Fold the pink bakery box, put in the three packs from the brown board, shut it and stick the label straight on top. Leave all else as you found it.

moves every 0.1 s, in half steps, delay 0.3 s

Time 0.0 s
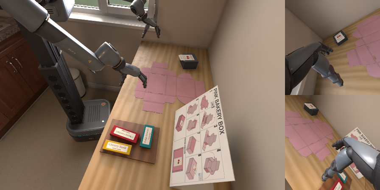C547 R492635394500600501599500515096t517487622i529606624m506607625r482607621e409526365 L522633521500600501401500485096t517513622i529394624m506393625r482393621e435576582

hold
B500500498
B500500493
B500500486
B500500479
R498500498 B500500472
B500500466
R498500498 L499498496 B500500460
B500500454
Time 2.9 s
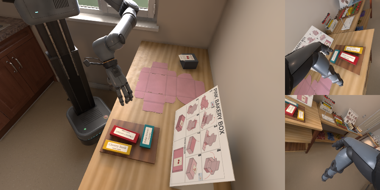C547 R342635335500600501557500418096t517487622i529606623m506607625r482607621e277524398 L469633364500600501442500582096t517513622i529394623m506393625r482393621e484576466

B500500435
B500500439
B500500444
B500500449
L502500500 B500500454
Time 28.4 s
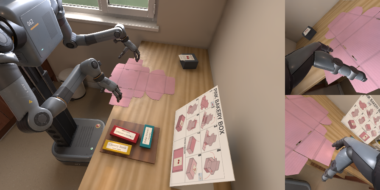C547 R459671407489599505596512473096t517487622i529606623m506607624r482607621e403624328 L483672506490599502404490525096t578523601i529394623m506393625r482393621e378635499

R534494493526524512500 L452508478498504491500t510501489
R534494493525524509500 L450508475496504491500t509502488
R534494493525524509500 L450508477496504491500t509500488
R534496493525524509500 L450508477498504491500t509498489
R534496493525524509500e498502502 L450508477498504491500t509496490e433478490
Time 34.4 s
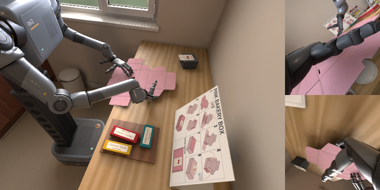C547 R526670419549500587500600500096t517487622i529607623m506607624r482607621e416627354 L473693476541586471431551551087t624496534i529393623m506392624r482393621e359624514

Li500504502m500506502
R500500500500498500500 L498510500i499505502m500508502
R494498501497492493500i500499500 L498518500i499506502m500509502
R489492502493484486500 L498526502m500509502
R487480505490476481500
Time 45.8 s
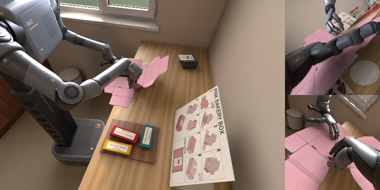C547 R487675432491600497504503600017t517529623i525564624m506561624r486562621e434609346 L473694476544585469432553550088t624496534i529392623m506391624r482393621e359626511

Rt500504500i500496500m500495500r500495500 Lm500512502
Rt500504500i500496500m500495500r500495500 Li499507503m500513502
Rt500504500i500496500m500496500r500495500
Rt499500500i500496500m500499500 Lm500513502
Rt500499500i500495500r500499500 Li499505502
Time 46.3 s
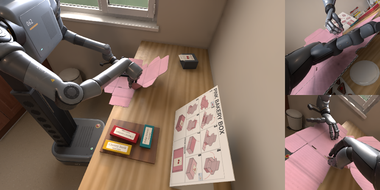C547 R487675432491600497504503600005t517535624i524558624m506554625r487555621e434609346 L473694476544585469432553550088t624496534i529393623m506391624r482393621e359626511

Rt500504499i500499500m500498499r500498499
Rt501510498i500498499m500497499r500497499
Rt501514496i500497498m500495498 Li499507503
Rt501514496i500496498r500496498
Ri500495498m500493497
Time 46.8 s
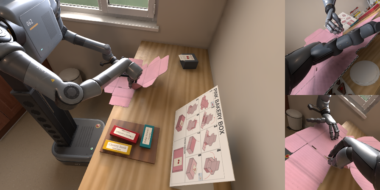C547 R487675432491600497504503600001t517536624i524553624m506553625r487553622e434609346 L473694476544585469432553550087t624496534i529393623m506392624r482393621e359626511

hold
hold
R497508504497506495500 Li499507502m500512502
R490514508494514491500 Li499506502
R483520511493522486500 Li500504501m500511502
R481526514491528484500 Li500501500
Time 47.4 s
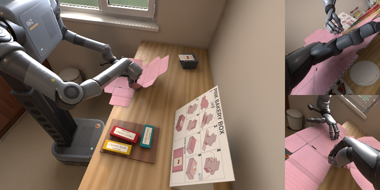C547 R487675432491600497505503600000t517537624i524552624m506553625r487553621e434609345 L473694476544584469432554550087t624496534i529394623m506392624r482393621e359626511

R485528515493530486500r500498499 Li500499499
R493528513494532489500 Li500496499
R498528512496534489500 Li501495498m500511502
R498528510496534489500 Lm500511502
R501528506495528493500 Li500499499m500511502
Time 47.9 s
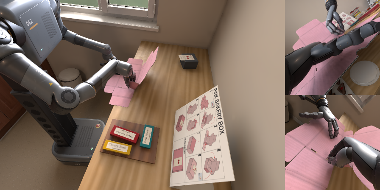C547 R483678436503600492527507596000t517537624i524552623m506552625r487553621e428616344 L473694476544585469432553550087t624496534i529393623m506392624r482393621e360626511

R502528502497520495500 Li500502501m500511503r500501500
R502530498 Li500504502r500502501
R505532495 Li499505502r500503501
R506526493 Li499509503
Rt502514495m500496499r500499500 Li499511504m500512502r500504501
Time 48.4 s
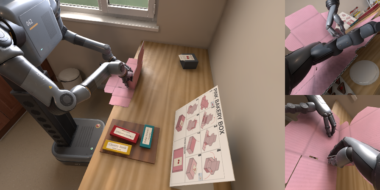C547 R482683440509599487549507587000t517537624i524552623m506552624r487553621e421622348 L473694476544585469432553550089t624496534i529391622m506390624r482392621e359626511

Li499511504m500513502
Li499510503m500513502
R504524493 L496520501i499511504r500501500
R504530493 L485506505i499508503r500499500
R504536493 L470490508i499506502r500497499
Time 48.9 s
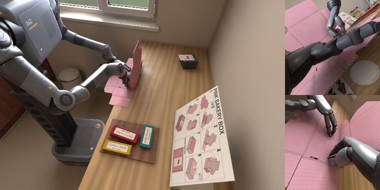C547 R482684440510599488549506587000t516536624i524551623m506551624r487552621e421623349 L473694476544585469432553550087t624496534i529394623m506392624r482395621e360626511

R504538491 L455476509i500505501m500509501r500498499
L447472509500500502500i500497499m500500501
L432482504496500497500i501493498m500493500
L416498499495500495500m500492499
L408506499493500492500m500494498
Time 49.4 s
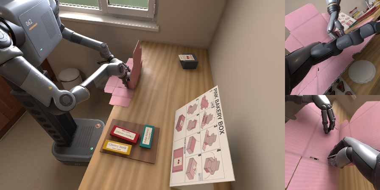C547 R482684440510599488549505587000t516535624i524549622m506550624r487552621e421623349 L465689477542586470431551551077t624496534i528402626m506403626r482393621e351620515

L408508499493502492500
L408510499493502492500i500499500
L413516498493500492500e449478442
L435546497493500492500e481500453
L462574498493500494500
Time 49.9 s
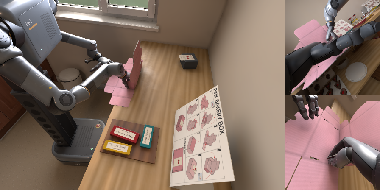C547 R482684440510599488549506587000t516535624i524549622m506550624r487552621e421623349 L440688477547582466435558549086t624496534i529394624m506393624r482393621e330614499

L484576499495500497500
L494560499
L500534498
L504514499500500502500
L506504501
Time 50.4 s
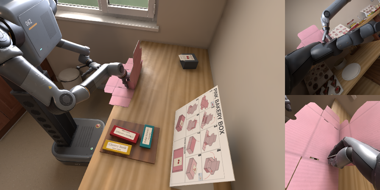C547 R482684440510599488549506587000t516535624i524549622m506550624r487552621e421623349 L426702476552576463438564545085t624496534i529395624m506393624r482393621e332619489

hold
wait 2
L508502502
L510504502
hold
hold
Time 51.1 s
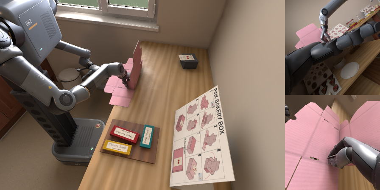C547 R482684440510599488549506587000t516535624i524549622m506550624r487552621e421623349 L426705476552577462438564545085t624496534i529395624m506393624r482393621e332620489

L510502500t500501503
L529496496t488512534
L549486492t466521560
L549466492t437521567
L538448496501500504500t414506552e486482528
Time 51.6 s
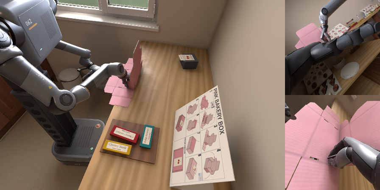C547 R482684440510599488549506587000t516535624i524549622m506550624r487552621e421623349 L428705476552577462438564545084t624495538i529395624m506393624r482393621e334620490

L533432497506502509500t428496528r500498500e476464546
L534426493511502515500r499495499e480454565
L543434489512502519500r499491498
L550446488514502521500t495499500r499490497
L551460490514502521500r499491497e546460610
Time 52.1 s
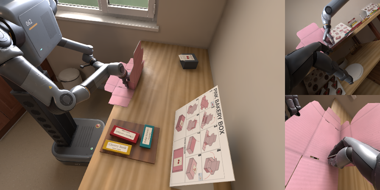C547 R482684440510599488549506587000t516535624i524550622m506550624r487551620e421623349 L436692475549580465435560547096t526515621i529395624m506393624r483400623e330614499

L549472490513502517500r499493498e539488557
L547478489511502515500
L545484491513500515500
L548490494513500517500
L555498493514500519500r499494498
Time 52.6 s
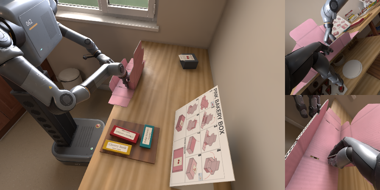C547 R483684440510599488549506587000t516535624i524550622m506550624r487551620e421623349 L447680473534590475427543554096t517513622i529395624m506393624r482393621e337609516

L548504496511500515500
hold
hold
L508504502
Lr500496498
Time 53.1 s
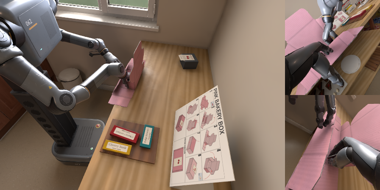C547 R483684440510599488549505587000t516535624i524550622m506550624r487551620e421623349 L456679471522596484423527557096t517513622i529395624m506393624r482392621e344620508

hold
Lr500497498
L506504501r500497499
Lr500498499
Lr500498500
L506504501502500502500
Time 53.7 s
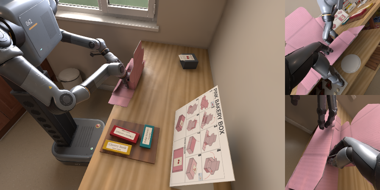C547 R483684440510599488549505587000t516535624i524550622m506550624r487551620e421623349 L457679471522596484423527557096t517513622i529395624m506393624r482391620e344620508

Lr500499500
hold
hold
hold
Lr500500501
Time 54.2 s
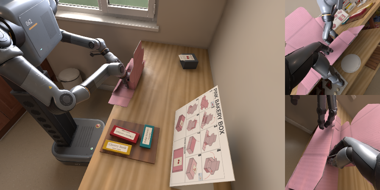C547 R483684440510599488549505587000t516535624i524550622m506550624r487551620e421623349 L456679471522596485422526557096t517513622i529395624m506393624r482391620e344620507

hold
Lr500501500
Lr500501500
Lr500501500
Lr500501500
L503504515498502502500
L496502540496504497500
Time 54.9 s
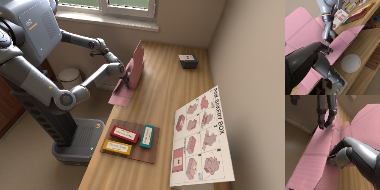C547 R483684440510599488549505587000t516535624i524550622m506550624r487551620e421623349 L456679471522596485423526557096t517513622i529395624m506393624r482392621e344620507

L489502563496506497500e492456556
L482504576
L480510577500498502500
L478516575503490507500r500499500
L489520573506486509500
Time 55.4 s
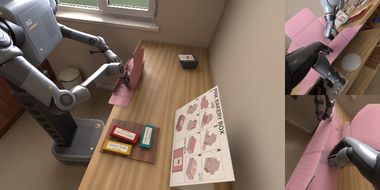C547 R483684440510599488549505587000t516535624i524550622m506550624r487551620e421623349 L453678483523596482425529559096t517513622i529395624m506393624r482394621e343612518

L507522573506486509500
L528522573504484509500
L540520572504484509500
L552512562506488509500
L563504548506496509500
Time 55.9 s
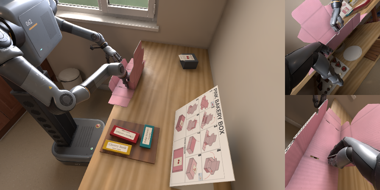C547 R483684440510599488549505587000t516535624i524550622m506550624r487551620e421623349 L451683503519598488417522551096t517513622i529395624m506393624r482393621e343608522

L572496525508506512500
L576488498509518514500
L570482478510526512500m500499500
L558484465508532512500
L543486460506534509500
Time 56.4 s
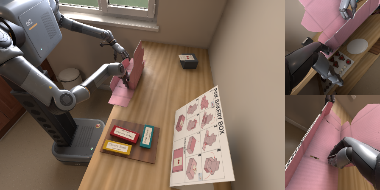C547 R483684440510599488549505587000t516535624i524550622m506550624r487551620e421623349 L467683513509599495416511553096t517513622i529395624m506394625r482393621e360611528

L530488455507534508500i500496498
L513494456505536505500i501495498
L498498459502536502500
L491502465500532502500i501493498
L489504473498526502500
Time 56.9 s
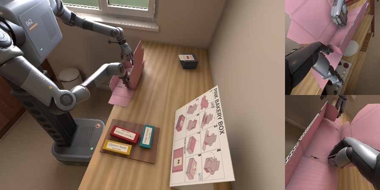C547 R483684440510599488549505587000t516535624i524550622m506550624r487551620e421623349 L476679502501600500436500577096t517513622i529397625m506393624r482393621e378610533

L495504483498518500500i501495498
L501504494500508500500
hold
L504504501i500501500
hold
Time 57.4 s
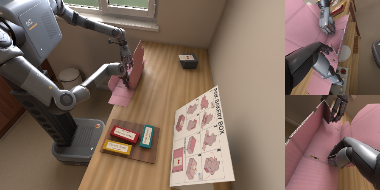C547 R483684440510599488549505587000t516535624i524550622m506550624r487551620e421623349 L473678496501600500454500589096t517513622i529391622m506393624r482393621e381610533

Li500501501
Li500501501
Li500502501
Li500503501
hold
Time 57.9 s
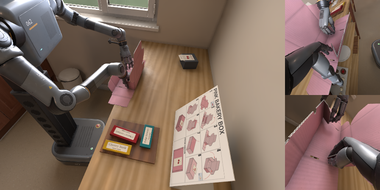C547 R483684440510599488549505587000t516535624i524550622m506550624r487551620e421623349 L473678496501600500454500589096t517513622i529391622m506393624r482393621e380610533

hold
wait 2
Li500496499
hold
Li500496498
Li500497499
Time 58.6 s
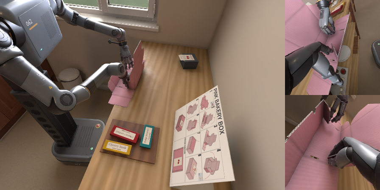C547 R483684440510599488549505587000t516535624i524550622m506550624r487551620e421623349 L473678496501600500453500589096t517513622i529397624m506393624r482393621e380610533

hold
hold
hold
hold
L512506511500490502500i500501500
L522508523502480502500
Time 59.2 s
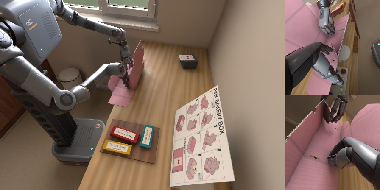C547 R483684440510599488549505587000t516535624i524550622m506550624r487551620e421623349 L473679496501600500454500589096t517513622i529392623m506393624r482393621e380610533

L526510532504472503500
L529510535504466503500
L528510534503464505500
L524506530503464507500
L521500527503464507500
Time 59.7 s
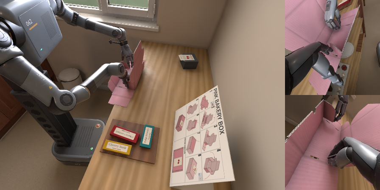C547 R483684440510599488549505587000t516535624i524550622m506550624r487551620e421623349 L477680502499600502437498577096t517513622i529393623m506393624r482393621e380611533

L519498524504464509500i500501501e496514489
L517500524504464509500
L520500523502466509500
L531498519502466509500
L546498514502468511500
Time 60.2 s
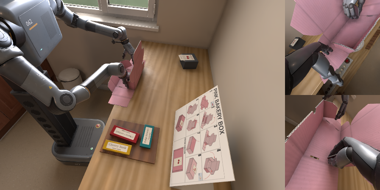C547 R483684440510599488549505587000t516535624i524550622m506550624r487551620e421623349 L481679509491600503415491551096t517513622i529394623m506393624r482393621e380614530

L574498499499476512500
L594500483498486512500
L581502474490492510500
L549506469481496510500
L510508473480502508500
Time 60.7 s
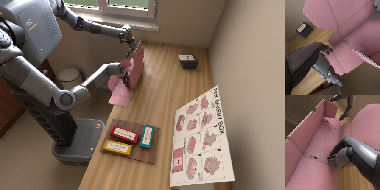C547 R483684440510599488549505587000t516535624i524550622m506550624r487551620e421623349 L496678510481598499406482528096t517513622i529394624m506393624r482393621e395617526

L482508480485508505500
L463506492500516500500
L457502501513524495500
L461502500516530493500
L470502496516532493500
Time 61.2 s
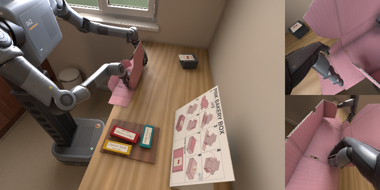C547 R483684440510599488549505587000t516535624i524550622m506550624r487551620e421623349 L496679504475596489408480535096t517513622i529394623m506393624r482393621e399617524

L481502492512532492500i500501500
L486504489508534493500
L491504484506536493500
L494506480504536493500
L496504479501536496500
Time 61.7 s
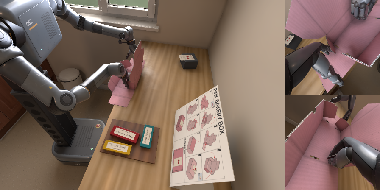C547 R483684440510599488549505587000t516535624i524550622m506550624r487551620e421623349 L488678503482598508421481558096t517513622i529394623m506393624r482393621e392615528

L494504472500538500500
L493504464500538500500i500499500
L495504458498536500500
L497504454500528502500i500499500
L497506456500520502500
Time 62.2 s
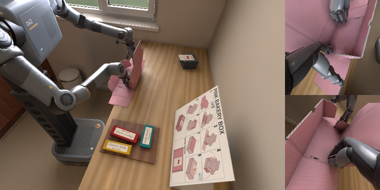C547 R482684440510599488549506587000t516535624i524549622m506550624r487551620e421623349 L485679497491598515443482581096t517513622i529395624m506393625r482393621e394613529

L500504471500512502500
hold
L506504499
hold
L506504501500500500500
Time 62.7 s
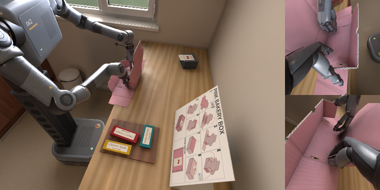C547 R482684440510599488549506587000t516535624i524549622m506550624r487551620e421623349 L484679488493598516458482589096t517513622i529394623m506393625r482393621e397614528

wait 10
Lr500499499
hold
hold
hold
Lr500499500
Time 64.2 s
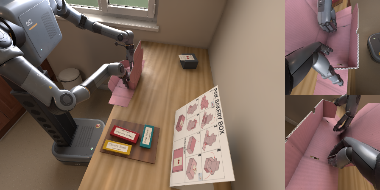C547 R482684440510599488549506587000t516535624i524549622m506550624r487551620e421623349 L484679488493598516458482589096t517513622i529394623m506393625r482393621e397614528

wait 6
Lr500500501
hold
hold
hold
hold
Lr500500499
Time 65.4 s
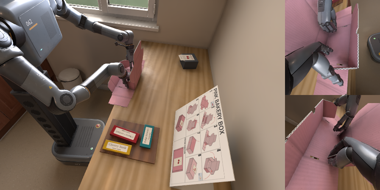C547 R482684440510599488549506587000t516535624i524549622m506550624r487551620e421623349 L484679488493598516458483589096t517513622i529394623m506393625r482393622e397614528

hold
Lr500499499
hold
hold
hold
hold
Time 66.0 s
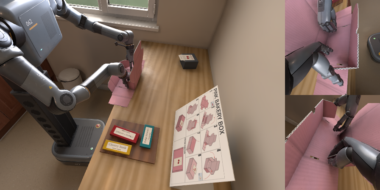C547 R482684440510599488549506587000t516535624i524549622m506550624r487551620e421623349 L484679488493598516457483589096t517513622i529394623m506393625r482393621e397614528

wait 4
Lr500498499
hold
hold
hold
L499472504
L494440509
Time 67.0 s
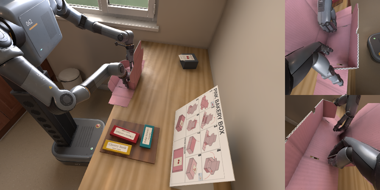C547 R482684440510599488549506587000t516535624i524549622m506550624r487551620e421623349 L484679488493598516457483589096t517513622i529394623m506393625r482392620e397614528

L492418517500496500500r500500501
L493416523500488500500
L506448530498478500500
L517484534498468500500r500501500
L523502536498462500500
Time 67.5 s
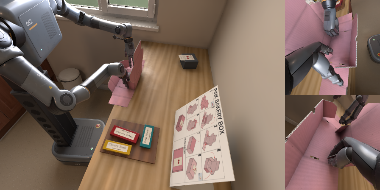C547 R482684440510599488549506587000t516535624i524549622m506550624r487551620e421623349 L481662491493599516454483587096t517513622i529394623m506393625r482392621e393608534

L523506536498462500500
L523504536498462500500
L523504536498462500500
L523504536496462497500
L523506536498462498500
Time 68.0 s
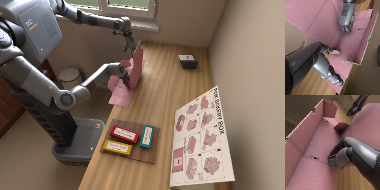C547 R482684440510599488549506587000t516535624i524549622m506550624r487551620e421623349 L485660500490599511427485567096t517513622i529394623m506393624r482393621e389608534

L523506536498462498500
L526508534498464498500
L533524527498468498500
L547544518500472498500
L559568502500484500500
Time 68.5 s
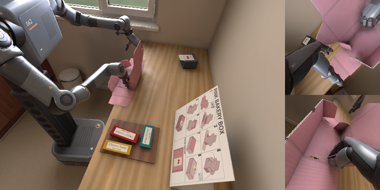C547 R482684440510599488549506587000t516535624i524549622m506550624r487551620e421623349 L490660509490599504408489537096t517513622i529394623m506393624r482393621e386611532

L561584490
L543584491
L522572494
L508542500
L504516499
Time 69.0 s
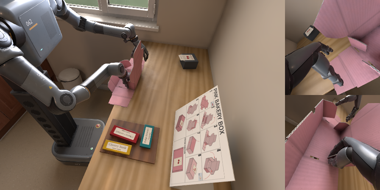C547 R482684440510599488549506587000t516535624i524549622m506550624r487551620e421623349 L502677510489599502404489525096t517513622i529394623m506393624r482393621e397618524

L504506501
hold
L506504501
hold
hold
L506508501
